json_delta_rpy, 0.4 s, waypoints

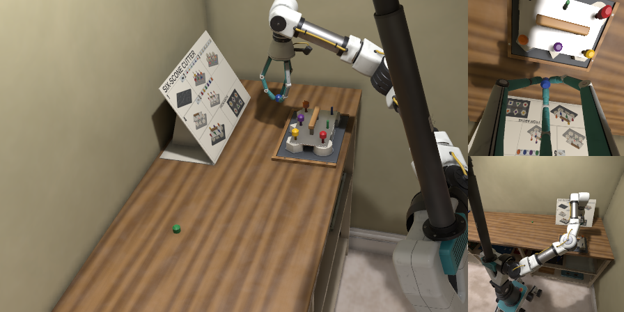R 724 -452 135, 6 6 -100, 9 99 7, 17, tips 0 -16 199, 12 7 199, -13 7 200. Base. Camera -26 951 1074, 45 -67 -59, -86 -51 -7

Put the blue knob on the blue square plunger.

{"arm": {"position": {"x": 0.2, "y": -1.4, "z": -0.9}, "rotation": {"roll": 0.1, "pitch": 0.1, "yaw": 0.0}, "grip": 0.01, "thumb": {"thumb_x": 0.0, "thumb_y": 8.1, "thumb_z": -2.7}, "index": {"index_x": -9.8, "index_y": -4.7, "index_z": -3.7}, "middle": {"middle_x": 11.8, "middle_y": -7.7, "middle_z": -4.2}}, "base": {"forward": -5.2, "left": 40.0, "turn_left": -1.3}}
